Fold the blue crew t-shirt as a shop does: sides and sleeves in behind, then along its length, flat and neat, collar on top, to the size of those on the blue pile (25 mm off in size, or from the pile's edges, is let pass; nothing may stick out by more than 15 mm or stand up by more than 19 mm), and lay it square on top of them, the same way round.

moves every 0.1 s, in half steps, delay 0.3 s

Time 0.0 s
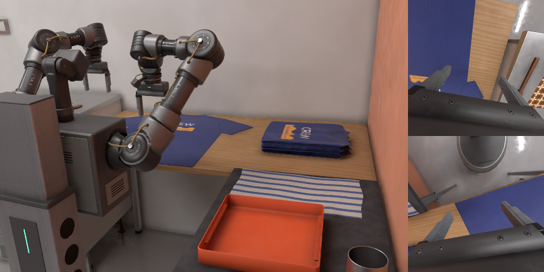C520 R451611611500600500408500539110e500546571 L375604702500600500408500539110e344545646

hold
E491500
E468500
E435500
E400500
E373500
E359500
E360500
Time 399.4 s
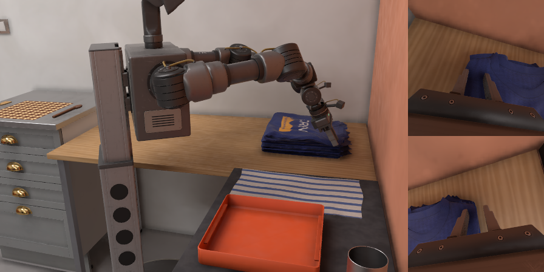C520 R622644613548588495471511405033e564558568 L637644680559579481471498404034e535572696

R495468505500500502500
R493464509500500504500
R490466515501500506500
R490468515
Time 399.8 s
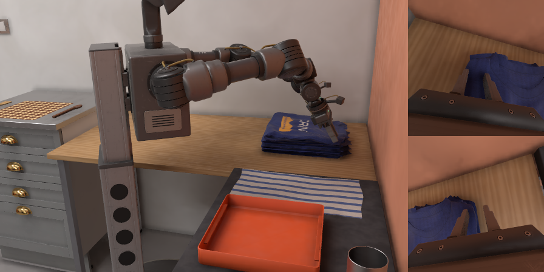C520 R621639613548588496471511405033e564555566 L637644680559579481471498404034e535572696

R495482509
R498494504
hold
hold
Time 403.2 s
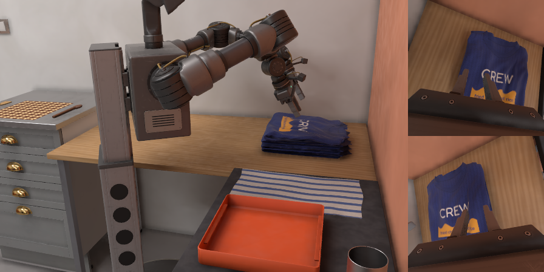C520 R588619631549587507472524407033e556533571 L605618688546585475471487405034e516549724

hold
hold
hold
R494498501 L492498501
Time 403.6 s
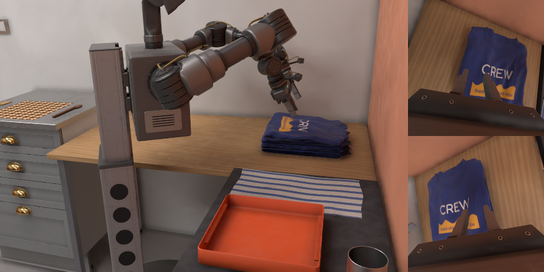C520 R586619632548587508471524407033e555533572 L602618688545586474472486405034e513548727

R483494504502500500500 L483496504
R473492507 L475492507500500502500
R465492508504500500500 L467490510
R456490511506498501500 L458490513
R452490512506498501500e485478508 L450490514500502502500
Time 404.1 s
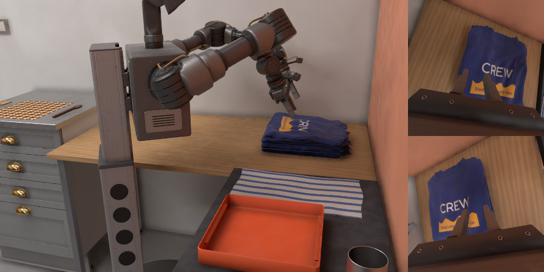C520 R584618633548587509471525407033e555532573 L600618689545586474472486405034e512548728

R450490514506500501500e476468515 L448490514
R448492514506500501500e476472517 L448490514498500502500
R446494514506498501500 L448494516498500502500
R448496512506498501500 L450494514
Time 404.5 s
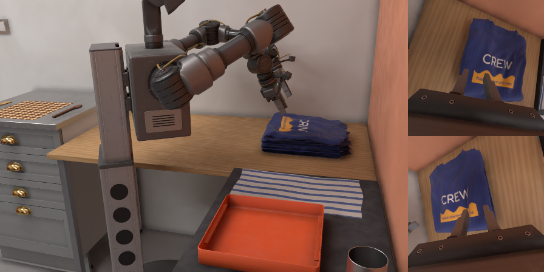C520 R575616635548587512472528408033e553530574 L591615692543586474471486405034e505547733

R448496512506500503500 L448494514500500504500
R448496514506500503500 L448496514
R448496514506498503500 L448496516498500502500
R448498514506498503500 L448496516498502502500e455498523
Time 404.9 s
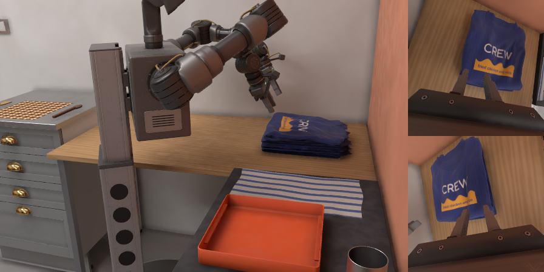C520 R562615638547587517472533410033e548525578 L579614695542587473471484405034e494546741

R452498514506498503500 L454496513
R460498511 L463498510500500502500
R471500507504500502500 L471500509
R479500504 L479500506
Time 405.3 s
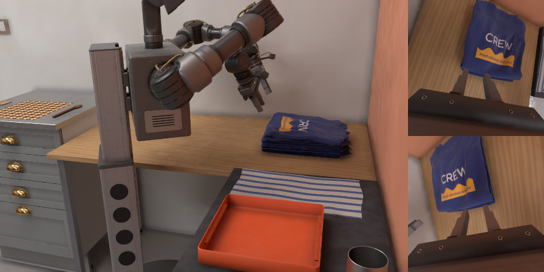C520 R553614641545587521473536411033e546524580 L570613698541587472471483406034e487547745

R490500501502500500500
hold
L500500500
R502500500
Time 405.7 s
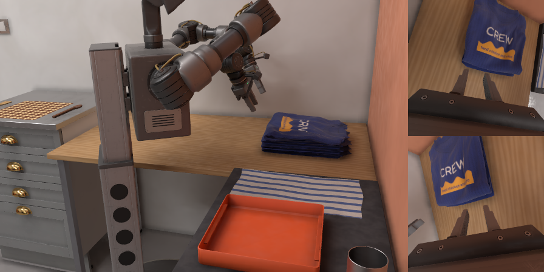C520 R547614643545587523473537411033e544524583 L564613700541587472472483406034e481547748

hold
hold
hold
R498498500 L498498500
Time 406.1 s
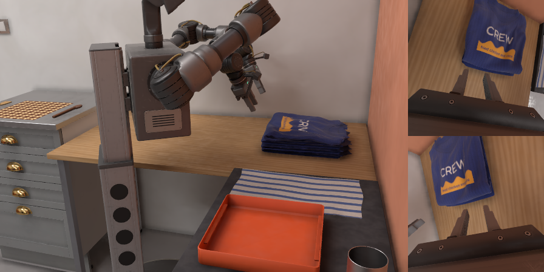C520 R547614643545586523473538411033e544524583 L564613700541587472472483406034e481547748

hold
hold
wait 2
R506502501500498504500 L506502497502500502500
R510506501497498506500 L511506495503502504500
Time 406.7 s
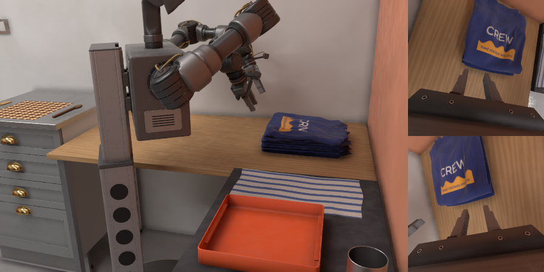C520 R547614643545586523473538411033e544524583 L563613700541587472472483406034e481547748

R518510500495496509500 L515512494505502505500
R522514501494496513500 L519516490507502507500
R528518503494496517500 L523520491509502509500
R532522504492496519500 L528524487511502511500
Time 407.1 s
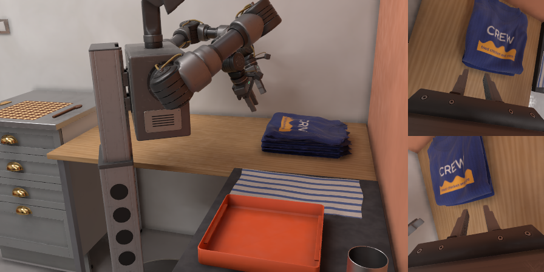C520 R548615643542588522473536411033e545524582 L565614699539588473471484406034e483546747

R532526506492494519500 L528526487513500512500
R530528506492494519500 L528530487513500512500
R528530505492496517500 L524532489513502512500
R524532505494498517500 L523534491513502512500
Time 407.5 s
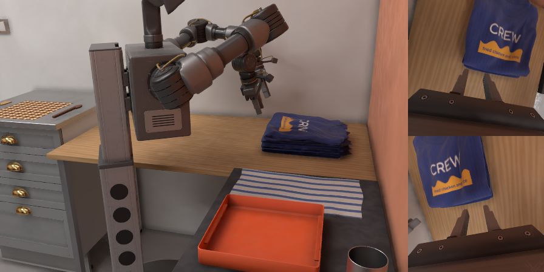C520 R555620644528594518472526408033e551531578 L571619697531593480471489405034e495544740

R521536507494498517500 L523534491512500514500
R522538505494498515500 L521538490512500514500
R518538504495498511500 L517538490511500511500
R512538501495498509500 L511540493507500509500e536508466
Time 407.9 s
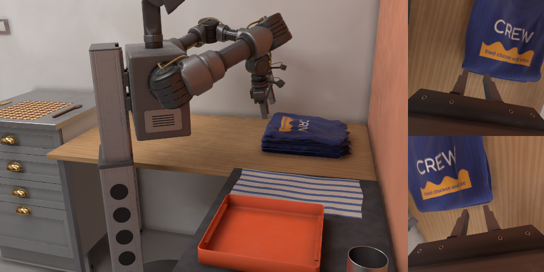C520 R560625645517598514471518406033e553536578 L575625695524596487471494405034e504544734

R504538502497500506500 L505540495505500507500
R500540502e501522508 L500538498503500504500
R498538500500500502500 L498538498502500504500
R500536500 L498538498
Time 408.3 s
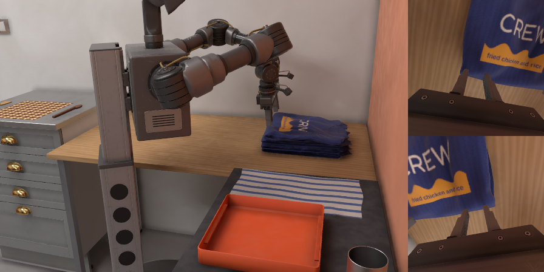C520 R563634646508599510471512405033e554543581 L578634693516599493471498404034e514546725

R500532500 L500532498
R500528500 L498528498
R500520500500500500500 L498520498500500500500
R500514500 L498514498
